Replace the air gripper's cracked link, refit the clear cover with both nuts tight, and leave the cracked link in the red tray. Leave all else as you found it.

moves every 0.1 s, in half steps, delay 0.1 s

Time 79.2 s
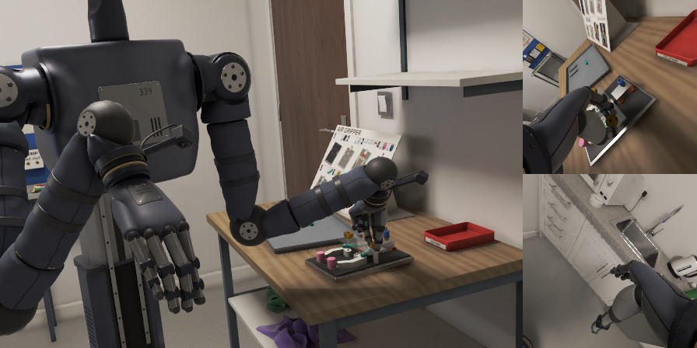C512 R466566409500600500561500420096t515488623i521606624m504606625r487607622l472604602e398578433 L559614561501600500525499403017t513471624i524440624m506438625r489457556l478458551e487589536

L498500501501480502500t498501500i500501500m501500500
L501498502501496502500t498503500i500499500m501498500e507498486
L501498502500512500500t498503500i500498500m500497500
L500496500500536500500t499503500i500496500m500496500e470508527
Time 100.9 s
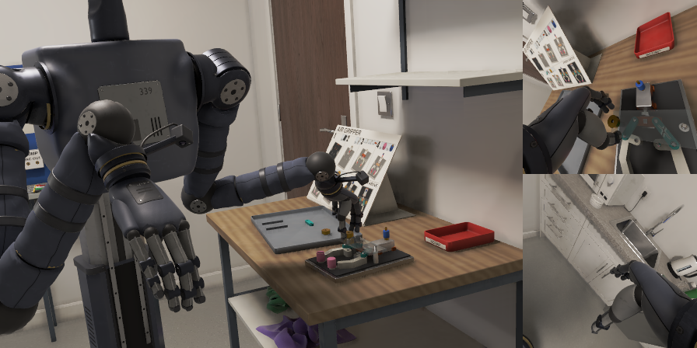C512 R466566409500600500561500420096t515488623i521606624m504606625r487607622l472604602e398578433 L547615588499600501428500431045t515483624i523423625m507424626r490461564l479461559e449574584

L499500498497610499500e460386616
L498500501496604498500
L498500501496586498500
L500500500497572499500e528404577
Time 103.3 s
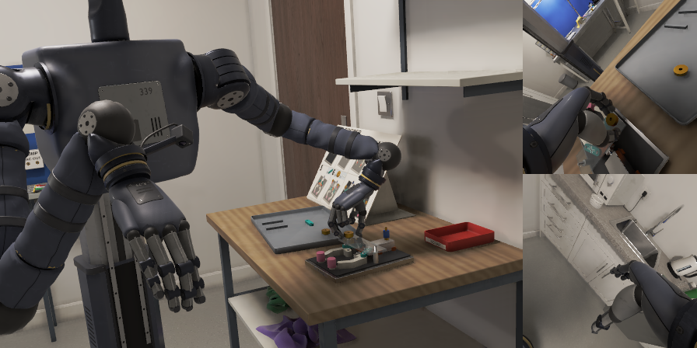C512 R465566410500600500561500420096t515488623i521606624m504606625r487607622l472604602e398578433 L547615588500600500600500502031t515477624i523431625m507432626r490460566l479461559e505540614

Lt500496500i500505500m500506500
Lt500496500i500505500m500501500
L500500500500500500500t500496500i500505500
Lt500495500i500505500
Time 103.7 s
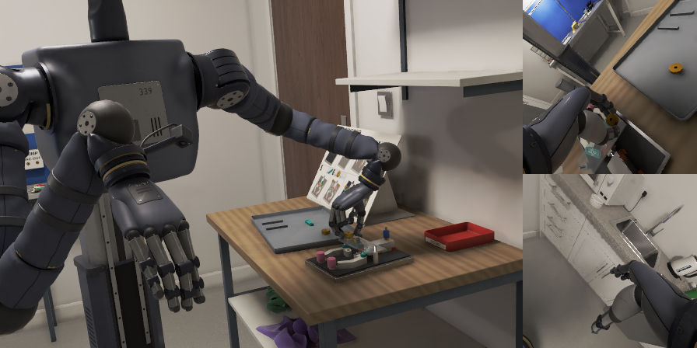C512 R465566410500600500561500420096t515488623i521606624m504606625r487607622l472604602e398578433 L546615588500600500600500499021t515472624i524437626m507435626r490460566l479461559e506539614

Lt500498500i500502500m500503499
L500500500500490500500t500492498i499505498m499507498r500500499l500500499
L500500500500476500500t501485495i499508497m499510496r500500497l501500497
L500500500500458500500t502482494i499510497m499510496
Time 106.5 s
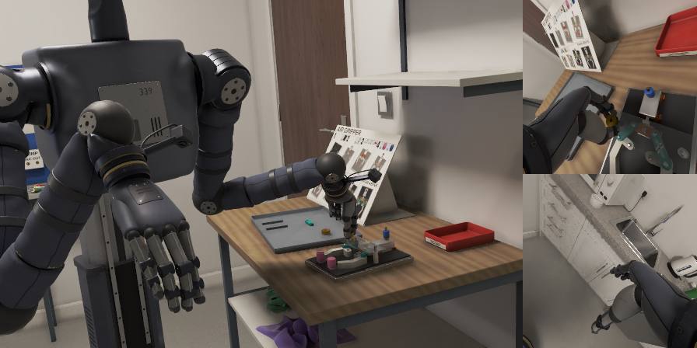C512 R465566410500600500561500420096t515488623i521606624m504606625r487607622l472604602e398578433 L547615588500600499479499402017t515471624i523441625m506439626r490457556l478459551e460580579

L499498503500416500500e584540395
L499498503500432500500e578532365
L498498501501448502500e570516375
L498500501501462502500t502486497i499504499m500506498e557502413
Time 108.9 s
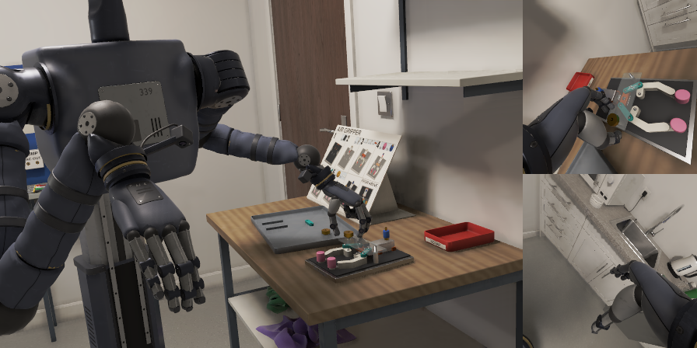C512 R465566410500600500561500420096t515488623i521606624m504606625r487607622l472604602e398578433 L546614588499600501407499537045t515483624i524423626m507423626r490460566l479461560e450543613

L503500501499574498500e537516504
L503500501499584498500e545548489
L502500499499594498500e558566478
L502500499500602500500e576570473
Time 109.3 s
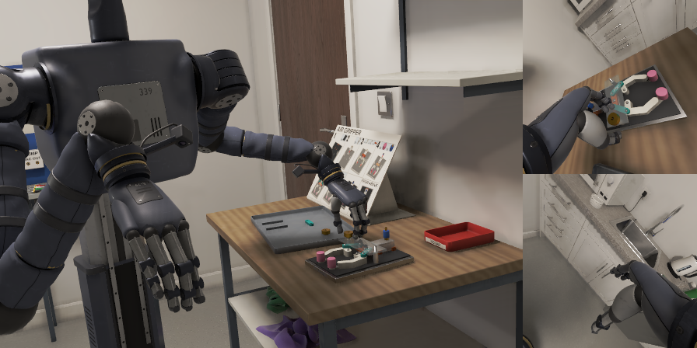C512 R465566410500600500561500420096t515488623i521606624m504606625r487607622l472604602e398578433 L546614588500600500443500582045t515483624i524423626m507423626r490460566l479461560e458546614

L502500499501606502500e594544485
L500500500501610502500
L500500500501610502500
L498500501501610502500
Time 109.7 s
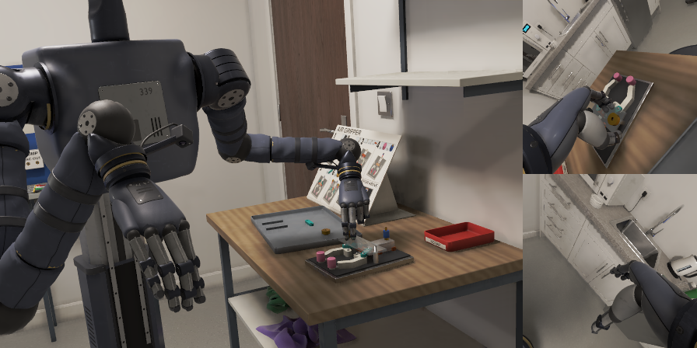C512 R466566410500600500561500420096t515488623i521606624m504606625r487607622l472604602e398578433 L547614588501600499529500596045t515483624i524423626m507423626r490460566l479461560e481553612

L498500501501610502500
L498500501501610502500e588454508
L500500500503606501500t500495500i500506500m499506500
L500500500500594500500
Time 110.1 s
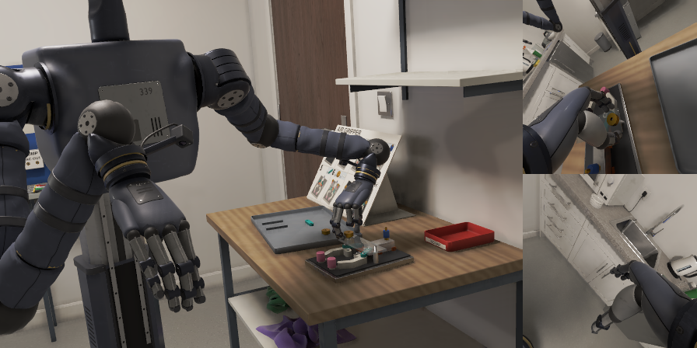C512 R466566410500600500561500420096t515488623i521606624m504606625r487607622l472604602e398578433 L547614588500600500589500545043t515482624i524425626m507424626r490460566l479461560e499544614

L498500501500578500500i500506500m500506500
L498502501500558500500t500496500i500506500m500506500
L500502500500538500500i500506500m500506500
L500500500500518500500t500496500i500506500m500506500
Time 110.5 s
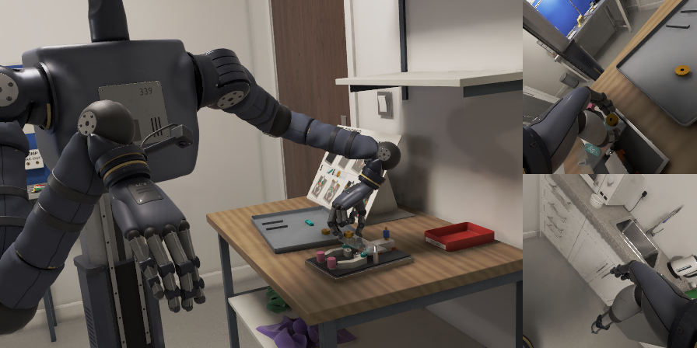C512 R465566410500600500561500420096t515488623i521606624m504606625r487607622l472604602e398578433 L546615588500600499600500503030t515477624i524432626m506431626r490460566l479461560e505540614

L500500500t500496500i500506500m500506500
Lt500496500i500506500m500506500
Lt500496500i500501499m500501499
Lt500495500i500500499
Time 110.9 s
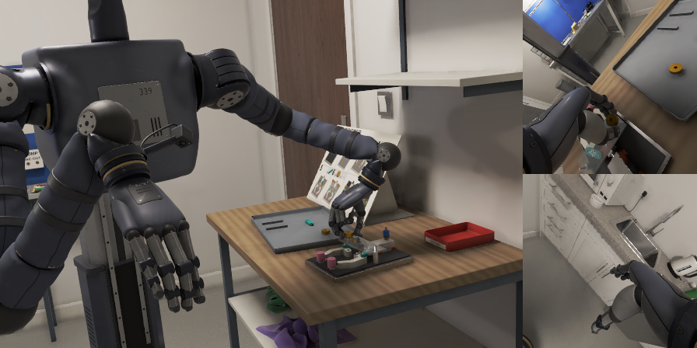C512 R465566410500600500561500420096t515488623i521606624m504606625r487607622l472604602e398578433 L546615588500600499600500498020t515473624i524438626m506436626r490460566l479461560e506539614

Lt500499500i500503500m500503499
L502500499500492500500t500493498i499508499m500508498r500500499l500500499
L500500500500480500500t501487496i498512497m500512496r500500497l501500497
L500500500500462500500t502483494i498512496m499513495e487508502
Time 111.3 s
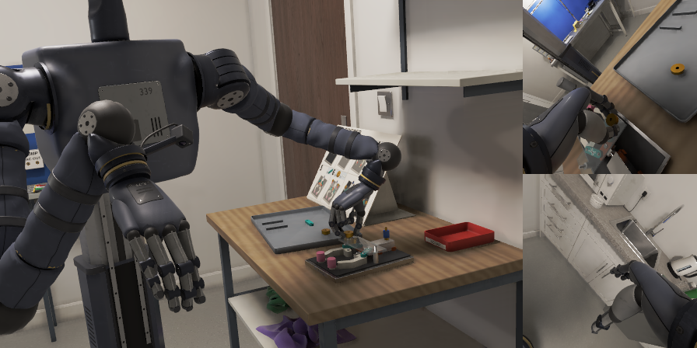C512 R465566410500600500561500420096t515488623i521606624m504606625r487607622l472604602e398578433 L546615588500600500600500505018t514471624i524440626m506437626r490460565l479461559e505540614

L503498501500442500500i498510496m499511495r500500497l501499497
L503498501500422500500r500500497l501499497
L502498499500406500500
L502498499502396499500r500500497l500500498
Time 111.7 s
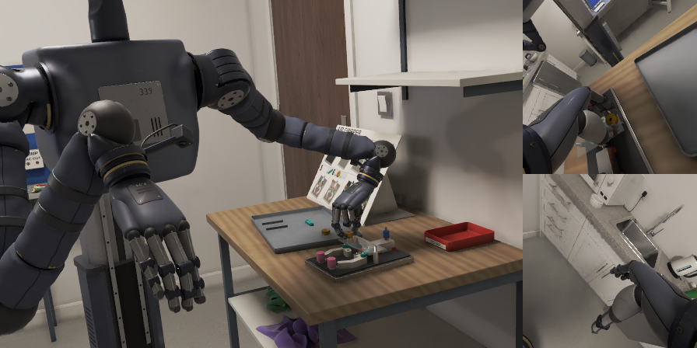C512 R466566410500600500561500420096t515488623i521606624m504606625r487607622l472604602e398578433 L546615588499600500588501548016t515470624i525439626m506437626r490460561l479460555e500543614

L503498501502390499500
L503498501500390500500i497511496r500499497l500500498
L503498501499392498500e402552472
L503498501501390497500
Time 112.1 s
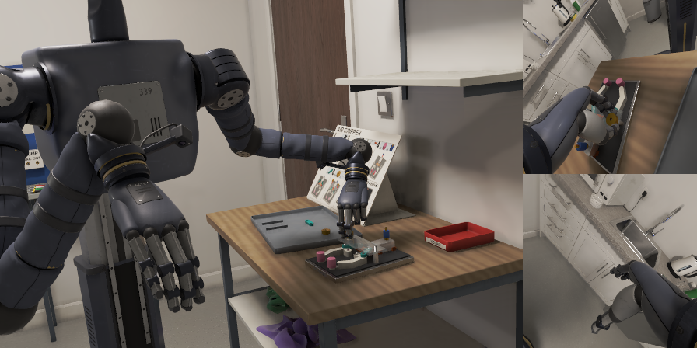C512 R465566410500600500561500420096t515488623i521606624m504606625r487607622l472604602e398578433 L546615588499600500526501596016t516470624i524439626m506437626r490460558l479460553e483551613

L504498502502390499500m500510496r500499499l500499499
L504498502502390499500e403538452
L504498502502390499500
L502498503501390497500t499484495i498512496r499499499l500499499e413528443
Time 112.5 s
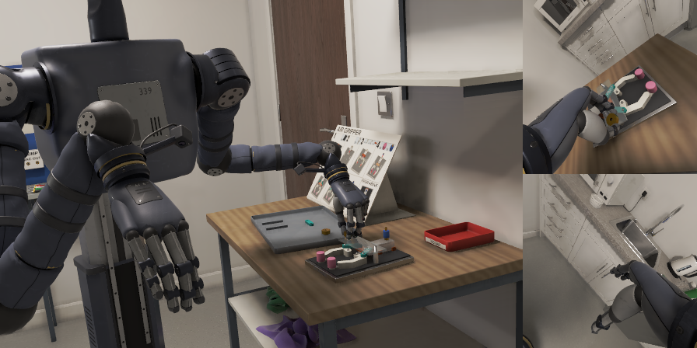C512 R465566409500600500560500420096t515488623i521606624m504606625r487607622l472604602e398578433 L546615588499600500448499585016t517470624i524439626m506438625r490459557l478459552e462561605

L502498503501392497500
L502498503502394499500
L502498503502396499500e460530438
L501498502500398500500e474518457
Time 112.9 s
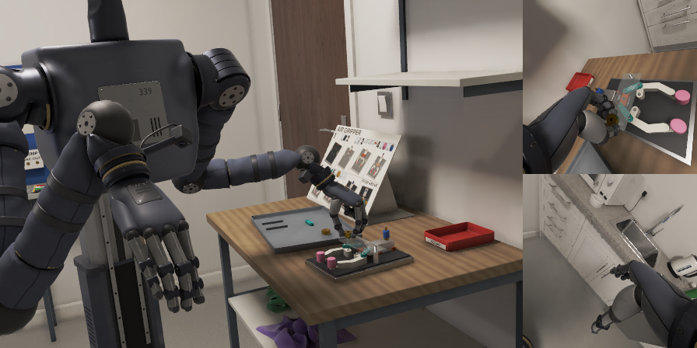C512 R465566409500600500560500420096t515488623i521606624m504606625r487607622l472604602e398578433 L546615588499600499402499522016t516471624i525440625m506439625r490458556l478458551e446568590

L499498503500400500500e494520463
L499498503500398500500e515528466
L499498503501394502500e538532477
L501498502501392502500e562530495
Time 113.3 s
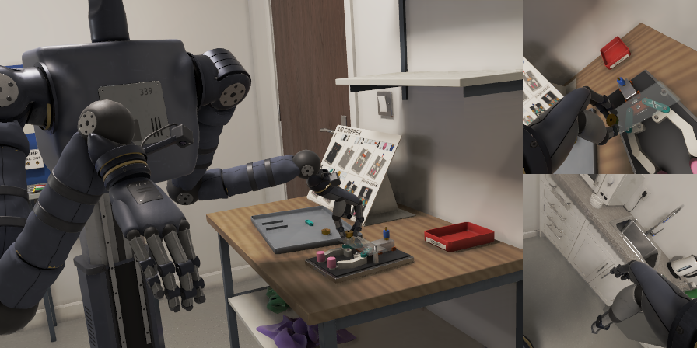C512 R466566410500600500561500420096t515488623i521606624m504606625r487607622l472604602e398578433 L546615588499600498414499449016t515471624i525440625m506439625r490458556l478458551e444573582

L501498502503390501500e581526506
L501498504503390501500e592538479
L501498504501390502500
L499498503501396502500i498508497m500507497r500499499
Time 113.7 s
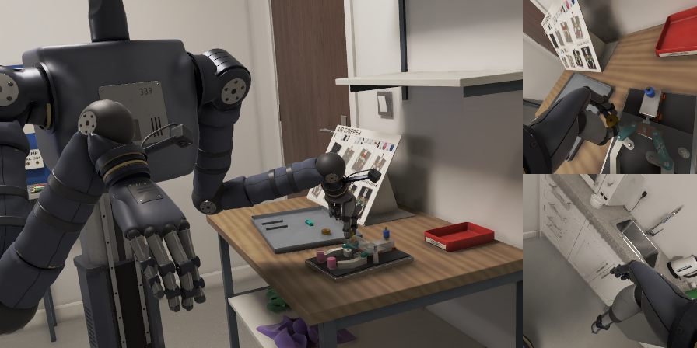C512 R466566410500600500561500420096t515488623i521606624m504606625r487607622l472604602e398578433 L547615588500600499478499402016t514472624i524441625m506439625r490458556l478458551e460580579

L502496503500410500500t503481494e590544376
L501498502500428500500e587534347
L498498501501444502500e576514369
L500500500501460502500t503486497i499505499m500506498e562500413
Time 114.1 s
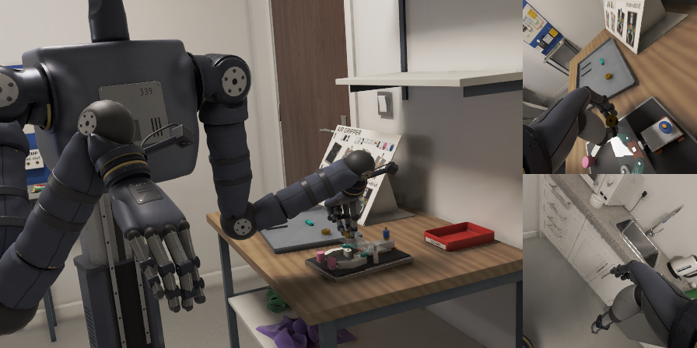C512 R466566409500600500561500420096t515488623i521606624m504606625r487607622l472604602e398578433 L546615588500600500544499410017t513471624i524441625m506438625r490457556l478458551e482590547

L501500502501474502500t500496499i499502499m500502499e542496448
L500498500500486500500t499501500i500500499m500499500e525496469
L498498501500502500500t500503500i500498500m500498500e507498478
L500498500500522500500t500504500i500497500m500497500
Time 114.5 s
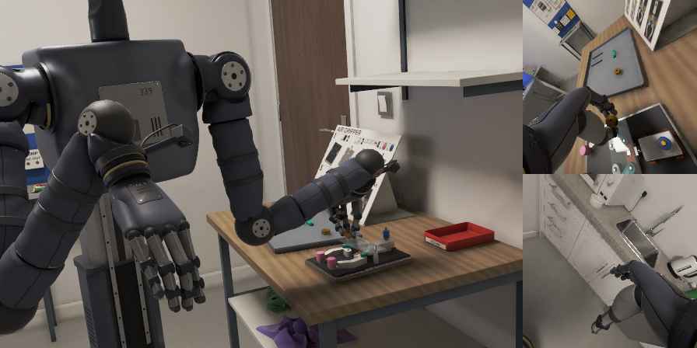C512 R466566410500600500561500420096t515488623i521606624m504606625r487607622l472604602e398578433 L547615588500600500555500416020t512473624i524440625m506437626r490457556l478458551e488589539

L500496500500544500500t501504500i500495500m500495500r500500501
L500498500500564500500t501511500i500485500m500488499r500501502l500501501e424506566
L501498502500584500500t502508500r500502506l501502505e393494628
L498500501500598500500t502505500i499490500r500501504l500501504e381472653
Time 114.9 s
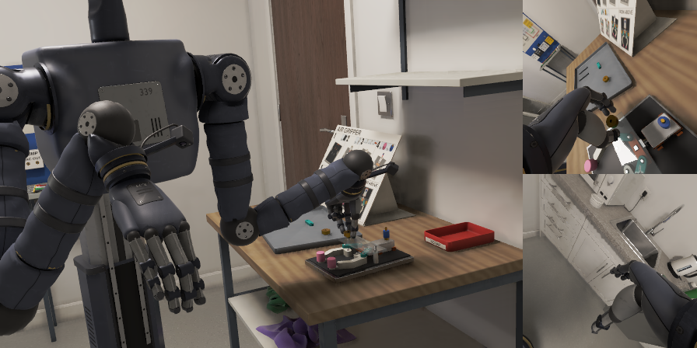C512 R466566409500600500561500420096t515488623i521606624m504606625r487607622l472604602e398578433 L547614588500600500520500402037t513481624i524430625m506428625r490458557l478459552e479590544

L497500499498604501500r500501507l500501503e388448653
L498500497497602499500l501502503e399434633
L499500496497604499500l501501503
L499500498497608499500r500500502
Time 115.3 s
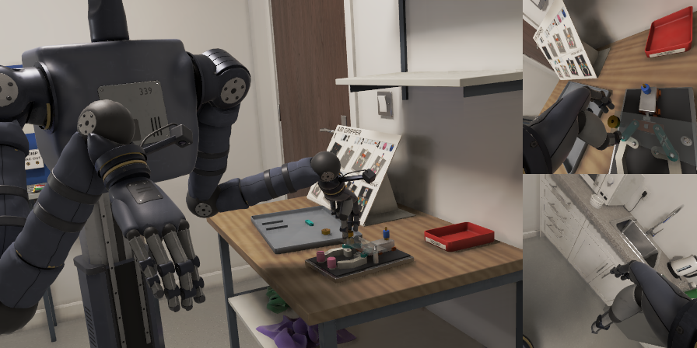C512 R465566410500600500561500420096t515488623i521606624m504606625r487607622l472604602e398578433 L547614588499600500447500415045t515484624i523424625m506424625r490460565l479462557e456581575

L499500498497612499500l500500501
L500500500496610498500l500500501
L498500501498596497500l500500501
L499498503498578497500e519386593
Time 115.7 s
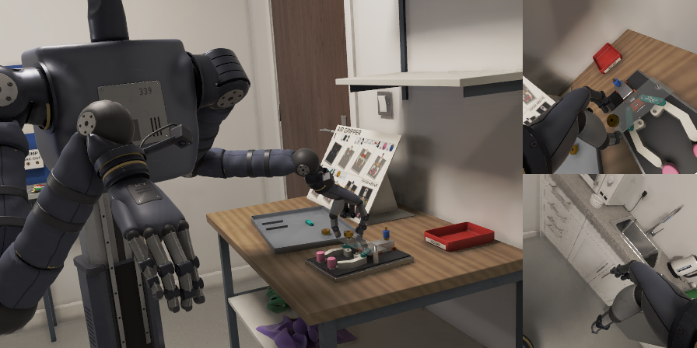C512 R465566410500600500561500420096t515488623i521606624m504606625r487607622l472604602e398578433 L546614588499600500402499480045t515484624i523424625m506424625r490460566l479461559e445559599

L500498500497570499500e527420561
L500500500498568501500e523462530
L501500502499566498500e522486514
L502500503499568498500e528494513
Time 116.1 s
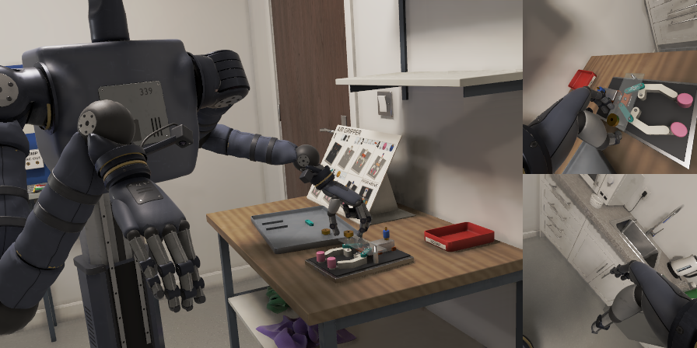C512 R465566410500600500561500420096t515488623i521606624m504606625r487607622l472604602e398578433 L546614588499600500407499538045t515484624i523424625m506424625r490460566l478461559e451542614

L502498503500572500500e536506510
L503498501500582500500e540536495
L502500499499590498500e550560481
L501500497497600499500e569570473
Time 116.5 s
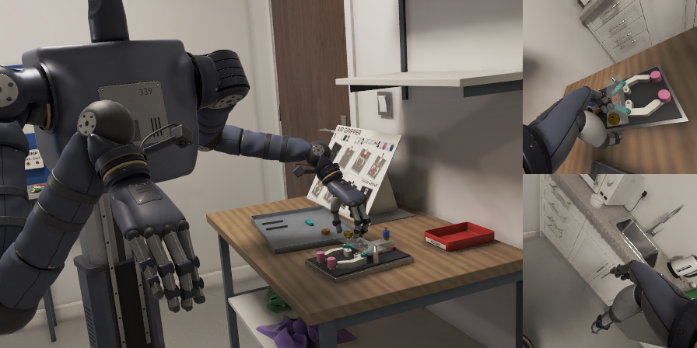C512 R465566410500600500561500420096t515488623i521606624m504606625r487607622l472604602e398578433 L546614588500600500438499578045t515484624i523423625m506424625r490460566l478461559e457545614

L499500498500606500500e588556480
L500500500501610502500
L501500502501612502500
L501500502501612502500
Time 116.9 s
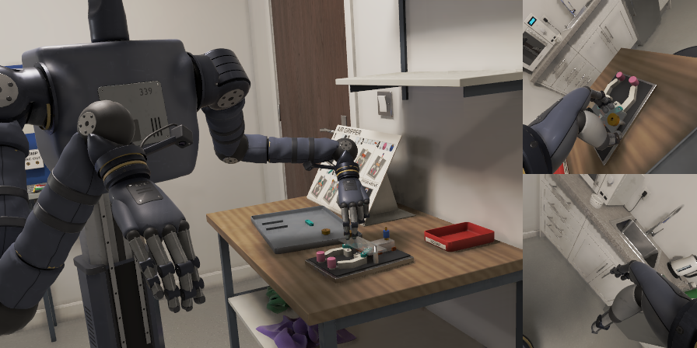C512 R465566410500600500561500420096t515488623i521606624m504606625r487607622l472604602e398578433 L546614588500600499512500599045t515484624i523423625m506424625r490460566l478461559e473555611

L500500500501610502500
L500500500503610501500
L498500501503610501500t500497500i500503500m500503500e581454506
L498500501501598502500t500495500i500504500m500504500
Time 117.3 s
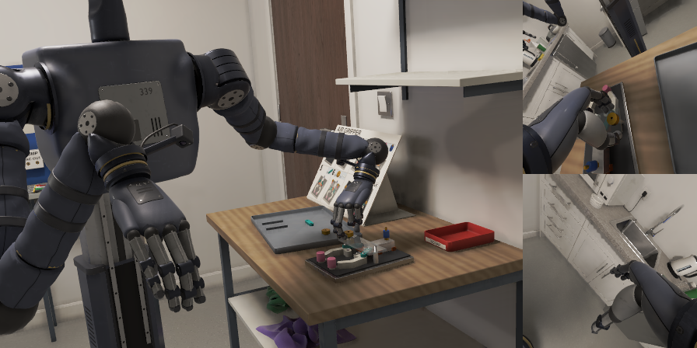C512 R466566410500600500561500420096t515488623i521606624m504606625r487607622l472604602e398578433 L547614588500600500587500550044t515483624i523424625m506424625r490460566l478461559e498544614

L498502501500584500500i500504500m500504500
L500502500500564500500t500496500i500504500m501504500
L500500500500544500500t500496500i500504500m501504500
L500500500500524500500i500504500m500504500
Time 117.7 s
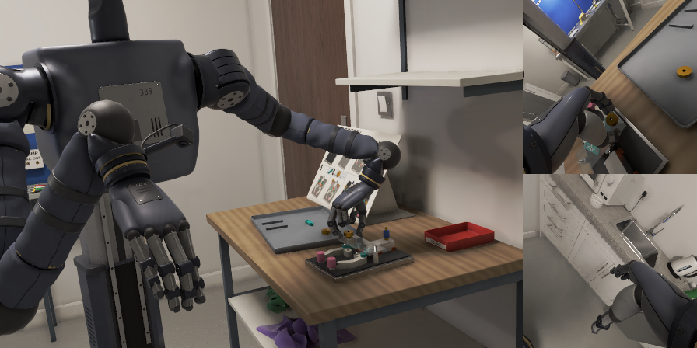C512 R465566410500600500561500420096t515488623i521606624m504606625r487607622l472604602e398578433 L547614588500600500600500505035t515478624i523429625m506429625r490460566l478461559e505540614

Lt500496500i500504500m500504500
Lt500496500i500504500m500504500
Lt500496500i500504500m500504500
Lt500496500i500504500m500504500
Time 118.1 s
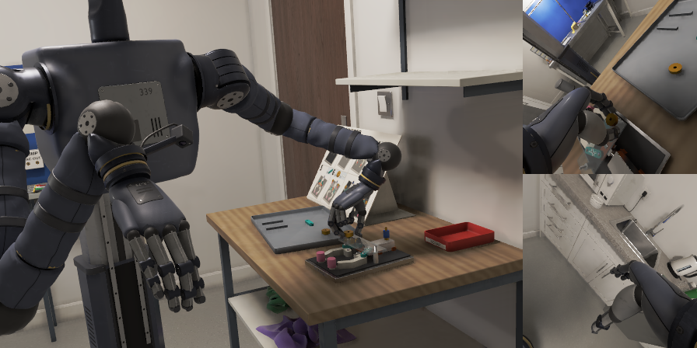C512 R465566410500600500561500420096t515488623i521606624m504606625r487607622l472604602e398578433 L547614588500600500600500498025t515474624i523434625m507434625r490460566l478461559e506539614

Lt500496500i500504500m500504500
Lt500496500i500504500m500499500
L500500500500496500500t500496499i500502499m500502499
L500500500500484500500t501489497i499504499m499506498r500500497l501499498
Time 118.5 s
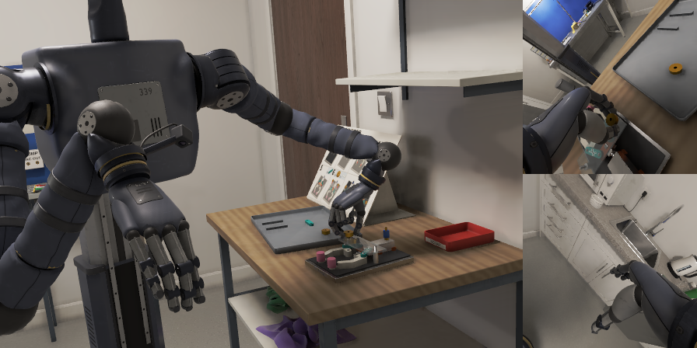C512 R465566410500600500561500420096t515488623i521606624m504606625r487607622l472604602e398578433 L546614588500600500600500499020t515471625i524437626m507435625r490460566l478461559e506539614

L500500500500468500500t501488496i499505498m499507497
L500500500500448500500t501488496i499507498m500508497r500500497l501499497
L500500500500430500500t501488497r500500497
L500498500500410500500r500500497l500500498e451526502
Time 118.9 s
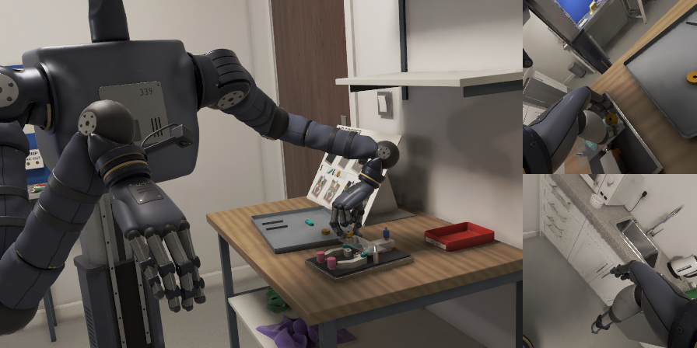C512 R466566410500600500561500420096t515488623i521606624m504606625r487607622l472604602e398578433 L546615588500600500596500528018t515469624i524438625m506436625r490460563l479460556e503541614

L502498499500398500500r500500497l500500498
L502500499500392500500r500500497l500500498
L502500499500392500500l500499498
L502498499499392498500t502487496i499507498m499509497r500499497l500499498e401556475
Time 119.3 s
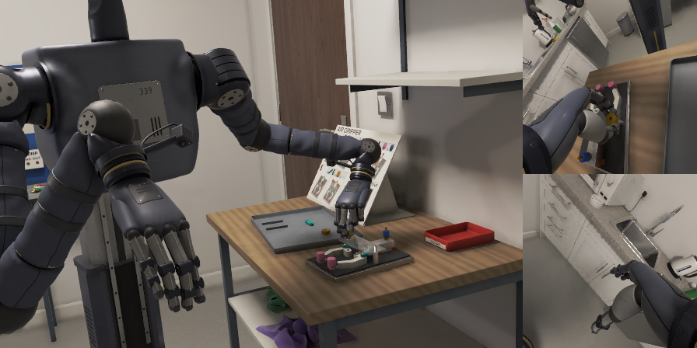C512 R465566410500600500561500420096t515488623i521606624m504606625r487607622l472604602e398578433 L546615588499600500549501587018t515469624i524437625m507436625r490460559l479460554e490548614

L503498501501392497500t502486496l500499498
L503500501502392499500
L503500501500392500500t500485495i498509497m499509496r500499499l500499499e404538454
L503500501500392500500t500483494m499510496
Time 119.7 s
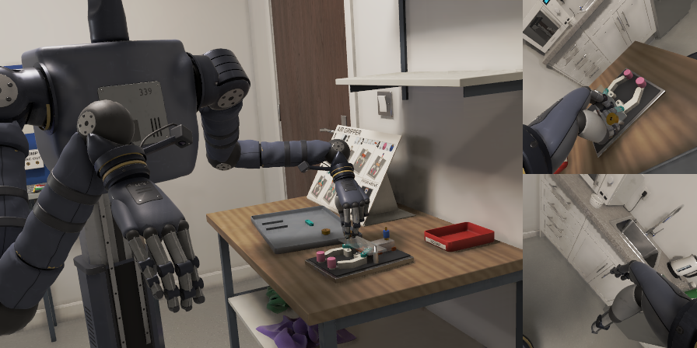C512 R465566410500600500561500420096t515488623i521606624m504606625r487607622l472604602e398578433 L546615588499600500471500596017t517469624i525437625m507436625r490459557l478459551e468558608

L503500501502392499500r499499499
L503500501502392499500m500509497r499499499
L504498502502392499500
L504498502503396501500e456530435
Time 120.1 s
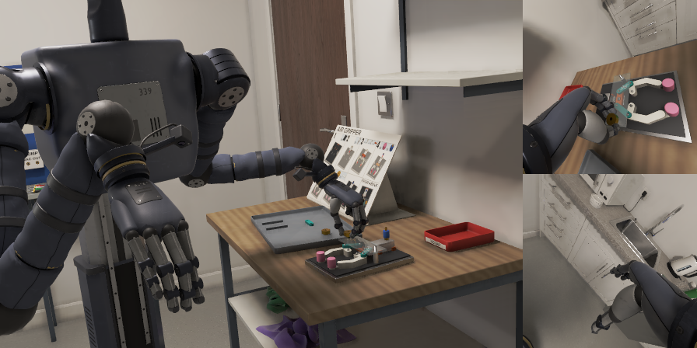C512 R465566409500600500560500420096t515488623i521606624m504606625r487607622l472604602e398578433 L546615588499600499407500536017t516470624i524438625m507437625r490458556l478458551e447568591

L504500502503400501500e473518456
L504500502502400499500e490520463
L502500503502398499500e510528464
L501500502501394502500e534530475
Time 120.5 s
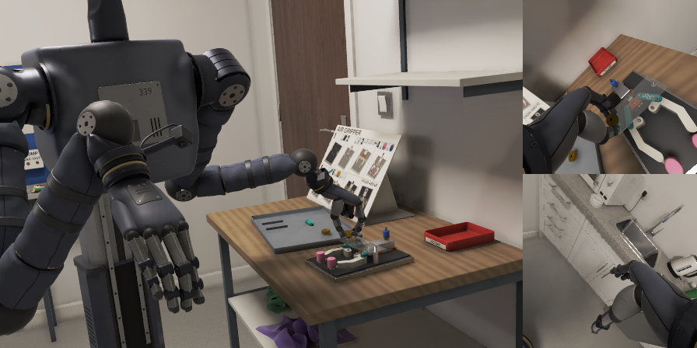C512 R465566409500600500560500420096t515488623i521606624m504606625r487607622l472604602e398578433 L546615588500600499408499462017t516470624i524439625m507438625r490458556l478458551e444573582

L501500502501392502500e558528492
L502500503501390502500e580526508
L502498503502390503500e595534491
L501498504502392503500
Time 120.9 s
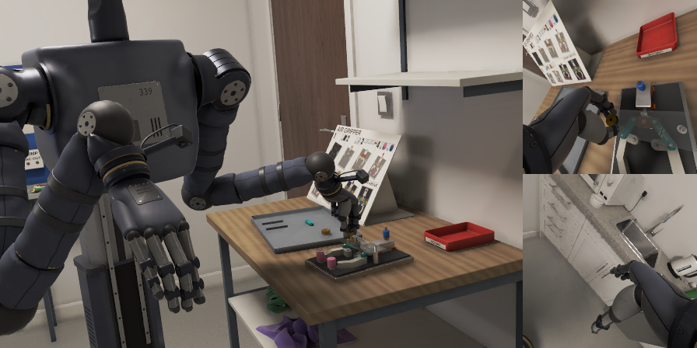C512 R465566409500600500561500420096t515488623i521606624m504606625r487607622l472604602e398578433 L546615588501600498455499411017t515471624i524439625m507438625r490458556l478458551e453578581

L501498504502392503500
L502498503502406503500i499505499m499507497r500499500e596548385
L502498503501424502500e592538351
L499498503501440502500e582520360
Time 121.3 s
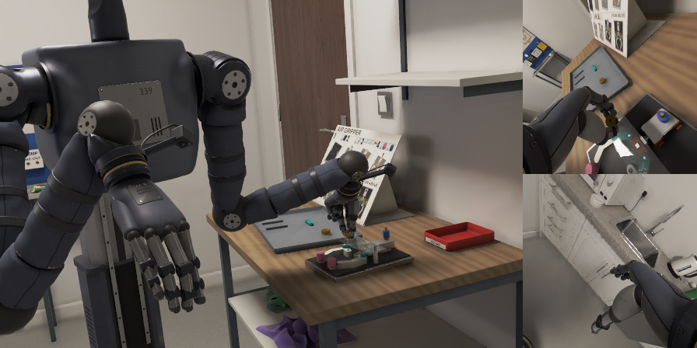C512 R465566409500600500561500420096t515488623i521606624m504606625r487607622l472604602e398578433 L547614588501600499526499403017t513471624i524441625m506438625r490457556l478458551e473588563

L498500501501454504500t504482495i499504499m500507497e568502401
L498500501501468504500t502492498i500502499m500503499e549494440
L498500501501478502500t499501500i500500499m500499500
L498498501500496500500t499502500i500499500m500499500e512498475
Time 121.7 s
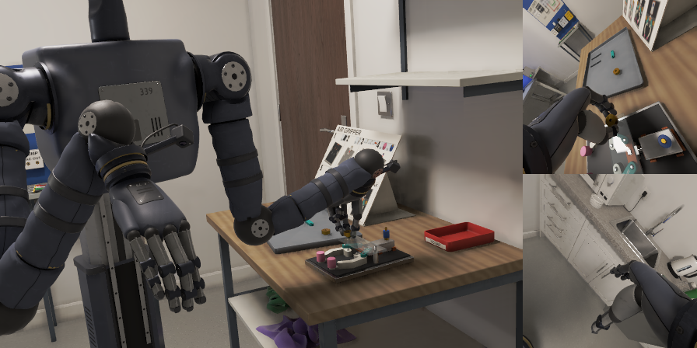C512 R466566409500600500561500420096t515488623i521606624m504606625r487607622l472604602e398578433 L547614588500600499555500416018t513471624i524440625m506437625r490457556l478458551e487590540

L498498501500514500500t500503500i500497500m500497500e495500482
L500498500500534500500t500503500i500496501m500496500
L500496500502556499500t501509500i500488501m500490500r500501502l500501501e435508544
L500496500502578499500t502510500i500487500m500489500r500502506l501502505e402504602
